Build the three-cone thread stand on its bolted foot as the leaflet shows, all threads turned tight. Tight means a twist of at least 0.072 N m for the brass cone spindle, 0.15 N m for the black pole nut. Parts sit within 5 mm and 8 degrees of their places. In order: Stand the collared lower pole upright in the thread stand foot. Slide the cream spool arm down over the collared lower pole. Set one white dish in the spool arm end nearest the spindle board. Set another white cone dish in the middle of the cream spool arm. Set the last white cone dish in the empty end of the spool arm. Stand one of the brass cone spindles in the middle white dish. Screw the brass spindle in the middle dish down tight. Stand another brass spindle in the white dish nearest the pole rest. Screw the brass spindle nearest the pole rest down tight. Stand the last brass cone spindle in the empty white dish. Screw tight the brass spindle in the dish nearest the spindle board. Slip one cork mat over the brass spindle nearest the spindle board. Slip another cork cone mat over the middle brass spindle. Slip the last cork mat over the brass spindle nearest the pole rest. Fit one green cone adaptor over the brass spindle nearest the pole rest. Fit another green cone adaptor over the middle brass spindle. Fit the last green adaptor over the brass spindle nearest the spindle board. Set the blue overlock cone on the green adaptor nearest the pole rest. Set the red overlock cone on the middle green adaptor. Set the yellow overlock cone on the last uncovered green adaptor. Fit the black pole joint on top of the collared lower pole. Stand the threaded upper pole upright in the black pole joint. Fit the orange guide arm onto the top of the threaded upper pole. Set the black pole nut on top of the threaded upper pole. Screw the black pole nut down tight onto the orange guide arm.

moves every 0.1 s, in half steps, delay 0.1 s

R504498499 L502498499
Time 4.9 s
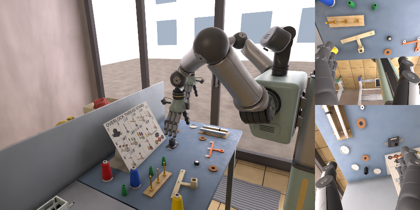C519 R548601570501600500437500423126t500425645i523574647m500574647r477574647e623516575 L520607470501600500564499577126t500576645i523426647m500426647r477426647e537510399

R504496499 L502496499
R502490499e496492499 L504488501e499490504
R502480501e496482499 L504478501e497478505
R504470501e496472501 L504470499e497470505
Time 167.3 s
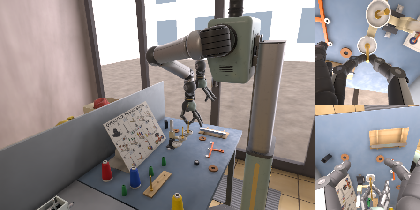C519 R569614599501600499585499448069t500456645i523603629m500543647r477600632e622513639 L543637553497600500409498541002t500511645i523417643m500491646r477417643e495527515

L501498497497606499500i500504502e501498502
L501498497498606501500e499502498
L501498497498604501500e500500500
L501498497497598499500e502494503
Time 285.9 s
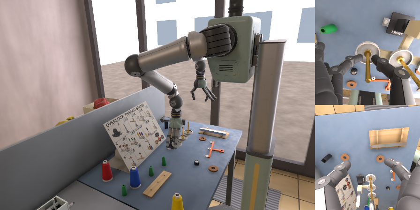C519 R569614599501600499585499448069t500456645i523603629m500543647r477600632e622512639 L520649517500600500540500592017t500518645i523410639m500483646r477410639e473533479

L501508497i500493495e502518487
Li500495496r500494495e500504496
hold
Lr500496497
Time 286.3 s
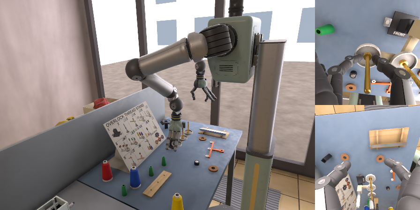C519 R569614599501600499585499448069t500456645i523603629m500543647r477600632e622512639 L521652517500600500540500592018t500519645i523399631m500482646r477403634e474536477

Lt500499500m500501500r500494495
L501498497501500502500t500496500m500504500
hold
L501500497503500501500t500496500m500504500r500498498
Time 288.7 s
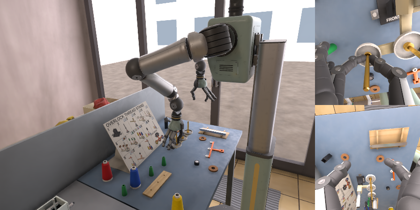C519 R569614599501600500585499448069t500456645i523603629m500543647r477600632e622512639 L520651517499600500579501561003t500511643i523419644m500490645r477420645e474536478

hold
hold
Lt500485493m500523488
Lt500496498m500507497
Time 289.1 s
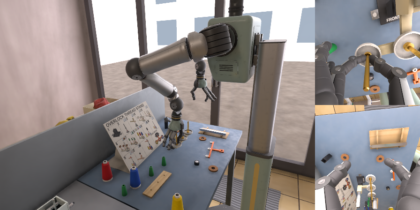C519 R569614599501600499585499448069t500456645i523603629m500543647r477600632e622512639 L520651517499600500579501561003t500511643i523423645m500490645r477421645e474536478

Lt500501500m500499500
hold
Lt500501500m500499500
L501494497t500501500m500498500
L501468497t500502500m500497501
L502438499m500498500
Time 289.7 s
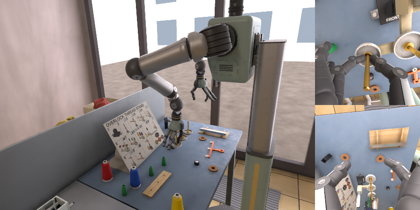C519 R569614599501600499585499448069t500456645i523603629m500543647r477600632e622512639 L520651516499600500579501561006t500513644i523423645m500489645r477421645e474536477

L503414498
L505406497t500502500i500490495m500498500r500491495
L503418498t500503501i500483491m500498501r500486492
L502438499i500484490m500497501r500486492
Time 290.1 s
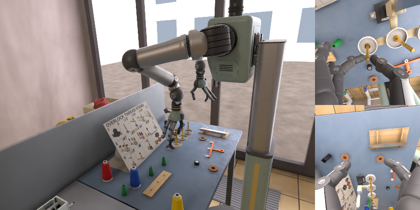C519 R569614599501600499585499448069t500456645i523603629m500543647r477600632e622512639 L521634516499600501579500561010t500515644i523421644m500487645r477419644e471525477

L501464497i500487491m500498501r500487491
Lt500502501i500490492r500491493
Lm500499501r500495496
Li500495496r500496497
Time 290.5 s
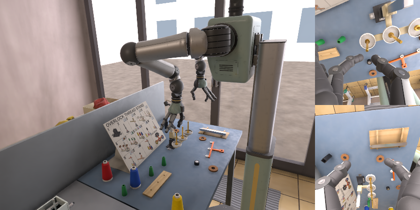C519 R569614599501600499585499448069t500456645i523603629m500543647r477600632e622512639 L521626516499600500579501561015t500517644i523403633m500484646r477403634e470519477

Lr500496496
Lr500496496
L513508490500494500500t500504500m500497500
L531526474500482500500t500507500m500493500
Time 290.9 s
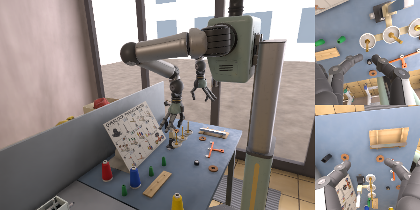C519 R569614599501600499585499448069t500456645i523603629m500543647r477600632e622512639 L521626516499600500579501562016t500518645i523398629m500484647r477402633e470519477

L549540458500472500500t500510500m500490500
L563550450502468499500t500511500m500489500
L568554446502464499500t500512500m500488500e520566509
L567556445500462500500t500513500m500488500
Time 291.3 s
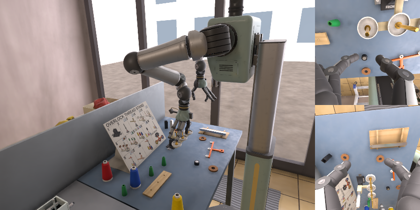C519 R569614599501600499585499448069t500456645i523603629m500543647r477600632e622512639 L532636507499600500564500577037t500528645i523398629m500473647r477402633e472529478

L565554446500464500500t500511500m500490500
L567554445500464500500
L567554445502462499500e533588470
L567554445502462499500e538596448
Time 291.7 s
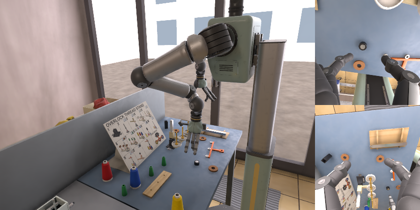C519 R569614599501600499585499448069t500456645i523603629m500543647r477600632e622512639 L547647496500600500540500592059t500539645i523398629m500462647r477402633e479546479

L566556443499464498500e543596433
L564554444500464500500e546584429
L558548450500468500500e540560443
L549538458500474500500e530542453
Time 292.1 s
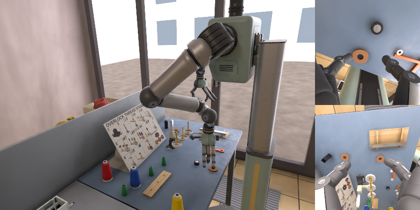C519 R569614599501600500585499448069t500456645i523603629m500543647r477600632e622512639 L561659485501600500513500599060t500540645i523398629m500462647r477402633e488566466

L531526474502482499500e518526461
L512510488e505510478
L502500496e500500493
hold
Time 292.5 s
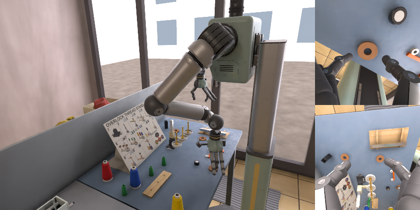C519 R569614599501600499585499448069t500456645i523603629m500543647r477600632e622512639 L566664481501600500502500600060t500540645i523398629m500462647r477402633e493573459

hold
L499514498
L497526499499502498500e496496490
L497530499e501502483
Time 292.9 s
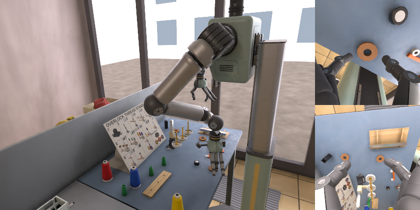C519 R569614599501600499585499448069t500456645i523603629m500543647r477600632e622512639 L566666481501600500502500600060t500540645i523398629m500462647r477402633e493572458

L500526496e502504485
L502514496e499502491
hold
hold
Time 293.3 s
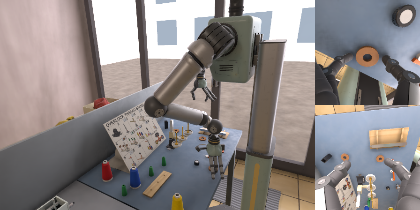C519 R569614599501600500585499448069t500456645i523603629m500543647r477600632e622512639 L566670481502600500503500600061t500540645i523398629m500462647r477402633e493573456

Lm500499500
L499500498t500498500m500502500
Lt500495500m500505500
hold
Lt500495500m500505500
Lt500495500m500505500
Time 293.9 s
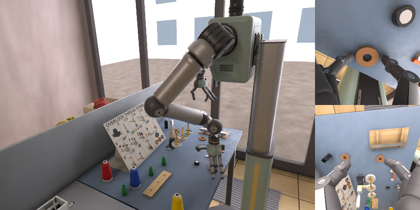C519 R569614599501600499585499448069t500456645i523603629m500543647r477600632e622512639 L566670481502600500503500600055t500537645i523398629m500465647r477402633e493573456

Lt500495500m500505500
Lt500495500m500505500
Lt500495500m500505500
Lt500495499m500508498
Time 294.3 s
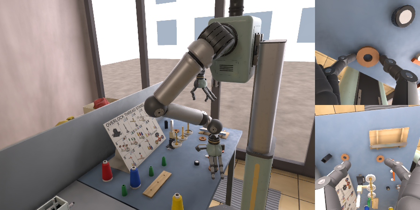C519 R569614599501600499585499448069t500456645i523603629m500543647r477600632e622512639 L566670481502600500503500600047t500534645i523398629m500469647r477402633e493573456

L501502497t500485496i500505504m500522493r500499499
Lt500476492i500506505m500535486r500502501
Lt500474491i500506505m500537484r500505504
L501496497t500473491i500506505m500538484r500505504
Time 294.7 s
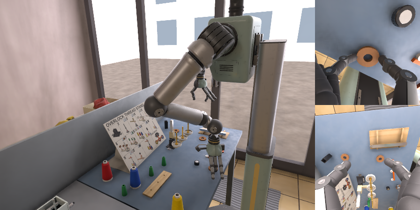C519 R569614599501600499585499448069t500456645i523603629m500543647r477600632e622512639 L566670481502600500503500600042t500531645i523401632m500471646r477404634e493573456

L502468496t500474491i500506505r500503502
L501438497500498500500t500480493i500507505m500528488r500502501
L493410507500494500500i500507504m500529487r500502501e502502503
L479400520500488500500t500479493i500505503m500530486r500504502e489484558
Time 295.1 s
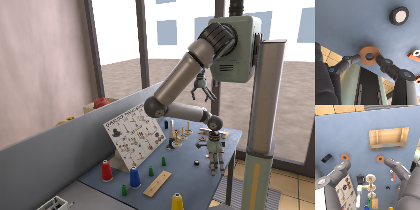C519 R569614599501600499585499448069t500456645i523603629m500543647r477600632e622512639 L566663481502600500502500600029t500526643i523408638m500479645r477410639e493573453

L460406534501480502500i500506503r500505503e464452597
L443418545499472503500i500507504r500505503e445416602
L431434552499466503500r500505503e435392582
L427450557501464502500i500506503e437380558
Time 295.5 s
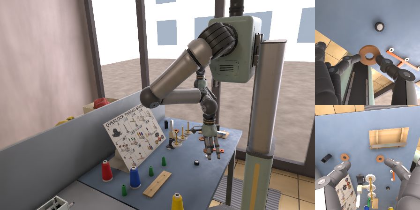C519 R569614599501600499585499448069t500456645i523603629m500543647r477600632e622512639 L558643487502600501488499599029t500526644i523415642m500479645r477415642e487563468

L426458555500462500500e443380533
L426458555502462499500e454398502
L425460558502462499500
L424462556500462500500
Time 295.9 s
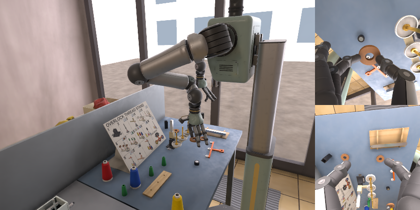C519 R569614599501600499585499448069t500456645i523603629m500543647r477600632e622512639 L542633500501600501461499592029t500526644i523421645m500479645r477418644e475539476

L424460556501462502500
L430466550503466501500e483442484
L446494538503474501500e491456496
L467522523501484502500e496488500
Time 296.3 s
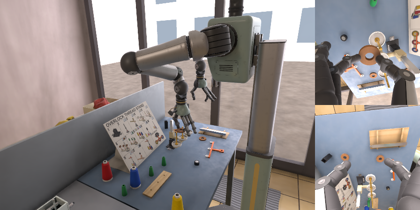C519 R569614599501600499585499448069t500456645i523603629m500543647r477600632e622512639 L525626512500600502437499578029t500526644i523421645m500479645r477418644e470527471

L486522508500492500500
hold
hold
hold
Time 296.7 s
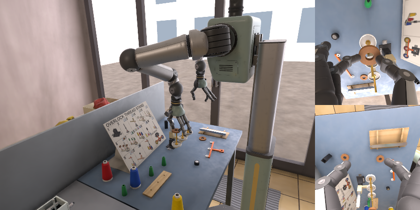C519 R569614599501600499585499448069t500456645i523603629m500543647r477600632e622512639 L521629516500600502431499572029t500526644i523421645m500479645r477418644e470525471

hold
L502518496502500499500
L504540495
L501556494503500501500
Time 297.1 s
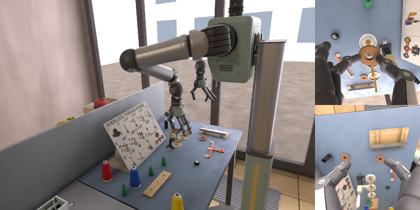C519 R569614599501600499585499448069t500456645i523603629m500543647r477600632e622512639 L521630516500600503431498572029t500526644i523421645m500479645r477418644e470527471

L500560496
L500560496
L501550497
L501528497
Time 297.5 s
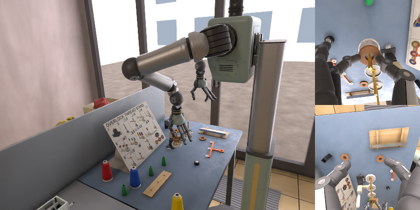C519 R569614599501600499585499448069t500456645i523603629m500543647r477600632e622512639 L521643515500600504431498572029t500526644i523421645m500479645r477418644e472535470

L502508499
hold
hold
hold
L502502499
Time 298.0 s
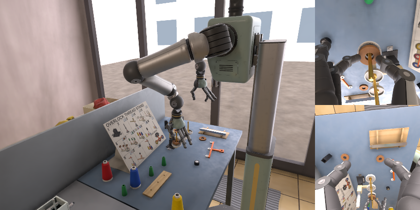C519 R569614599501600499585499448069t500456645i523603629m500543647r477600632e622512639 L521647515500600504431497572029t500526644i523421645m500479645r477418644e472538469

L502506499
L502508499498500501500
L502510499
L502510499
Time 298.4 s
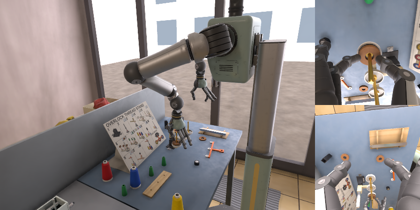C519 R569614599501600499585499448069t500456645i523603629m500543647r477600632e622512639 L521649516500600503431498572029t500526644i523421645m500479645r477418644e473539470

L501508497
L501504497
hold
hold
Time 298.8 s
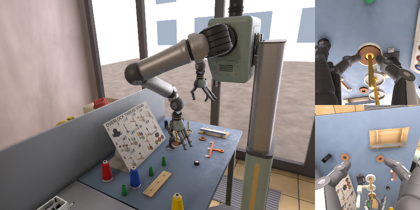C519 R569614599501600499585499448069t500456645i523603629m500543647r477600632e622512639 L521650516500600503431498572029t500526644i523421645m500479645r477418644e473540471

R481522495500506500500t500502500m500498500r500503497 Lt500480492i500501500m500529486
R460544496500514500500t500501500 Lt500487496i500495497m500520492r500495497
R445562494500518500500t500505500i500499501m500493500r500502498 Lt500501500i500486492m500501500r500486491
R437568494500520500500t500501500i500500499m500499500r500503497 Lt500510501i500481489m500487502r500485490
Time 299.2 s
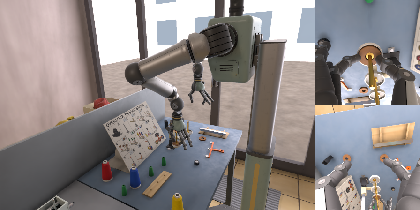C519 R564621599501600499582499442067t500456645i523603629m500541647r477599632e616514639 L522650516500600503431498572029t500526644i523419644m500479645r477416642e474540471

R436572495500522500500t500502500m500497500 Lt500513501i500483489m500484502r500488492
R437572494501524502500t500501500m500501500r500503498 L501498497i500488491r500491493
R437574494501522502500i500504496e423544477 Lt500506500r500494495
R437572494501522502500i500504496r500504496e425542473 L501494497t500502500m500498500
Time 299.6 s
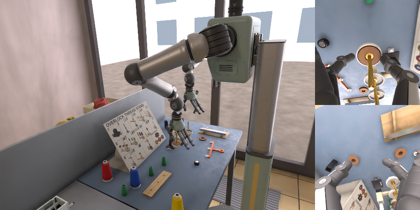C519 R549637598501600499571499429062t500458645i523599632m500539647r477600632e600523637 L521650516500600503431498572054t500537645i523400631m500465647r477401632e473540471

R437572494501522502500r500502498 L501466497
R437572494501522502500 L501436494e484456501
R437570494501522502500 L495416484500498500500e479442489
R440566495501520502500 L486410469500496500500e477434470
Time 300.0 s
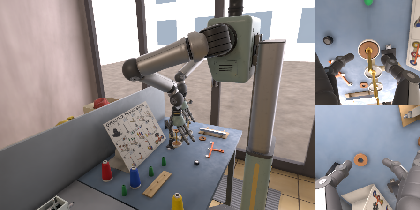C519 R535654597501600500558499419062t500459645i523599632m500539647r477602629e585533631 L521641515500600503431497572056t500537645i523398630m500464647r477398630e472535470

R452554494500516500500 L470422448500492500500
R464540494500514500500i500504496 L457440430497488499500
R481520495 L450456418497486499500
L446466413497486499500
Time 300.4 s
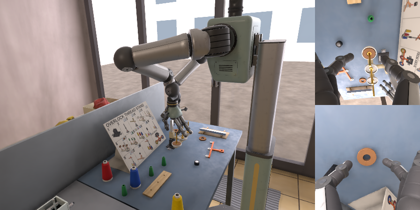C519 R525665597502600499548499412062t500459645i523599633m500539647r477602629e575542623 L513626503500600503426498567056t500537645i523398629m500464647r477398629e467522458

Ri500504496 L446468413497486499500
R503498501 L448466415497486499500
L448466415497486499500e533464379
Ri500504496 L450468418497486499500e538468383
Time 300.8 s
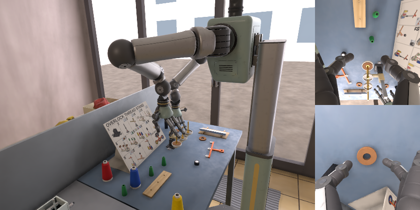C519 R525665597501600500548499412062t500459645i523599633m500539647r477602629e574543622 L501618485500600501419499559056t500537645i523398629m500464647r477398629e469515430

L458474432497488499500e539480408
L469480449497492499500e530488434
Ri500504496 L483488473
L496496493500498500500
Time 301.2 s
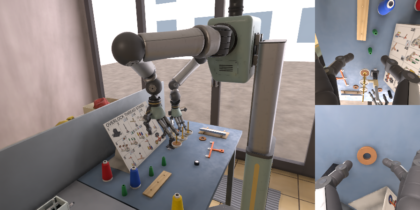C519 R525665596501600500548499412062t500459645i523598633m500539647r477602629e574543622 L493613471501600500415501553056t500537645i523398629m500464647r477398629e477510408

R503500501
hold
Ri500504496
hold
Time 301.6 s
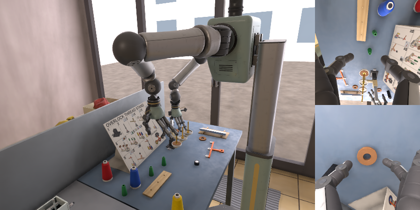C519 R525665597501600500548499412062t500459645i523598633m500539647r477602629e574543622 L492613471501600500415501552056t500537645i523398629m500464647r477398629e479510406

hold
L504500500
Ri500504496
hold
L503498501
hold
R503506501i500504496
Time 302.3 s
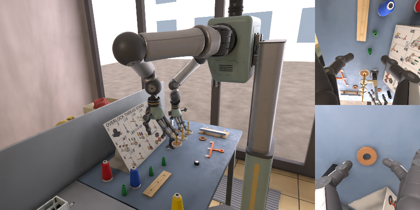C519 R525665597501600500548499412062t500459645i523598634m500539647r477602629e574543622 L492614471501600500415501552056t500537645i523398629m500464647r477398629e478510406

R501518502499500503500
R501528502
R501528502
R503520501
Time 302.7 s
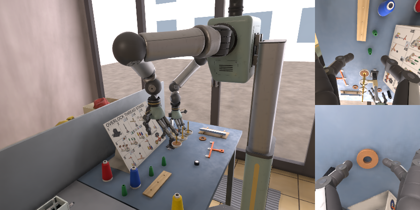C519 R525670597500600499548499412062t500459645i523597634m500539647r477602629e574545621 L493613471501600500415501552056t500537645i523398629m500464647r477398629e478510406

R503508501i500504497
hold
hold
Rt500503500i500504496m500496500
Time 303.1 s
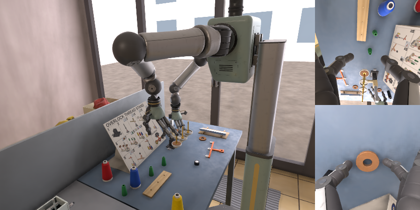C519 R525671597500600499548499412063t500459645i523599632m500539647r477602629e574547620 L492613471501600500415501552056t500537645i523398629m500464647r477398629e478510406

Rt500505500m500495500
hold
Rt500505500m500495500
Rt500505500m500495500
Rt500505500m500495500
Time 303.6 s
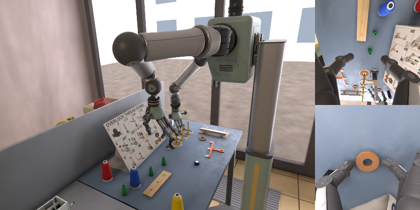C519 R525671597500600499548499412055t500463645i523599633m500535647r477602629e574547620 L492614471501600500415501552056t500537645i523398629m500464647r477398629e478510407

Rt500505500m500495500
Rt500505500m500495500
Rt500505500m500495500
Rt500505499i500504497m500492499
Rt500514496i500501499m500477493r500495504
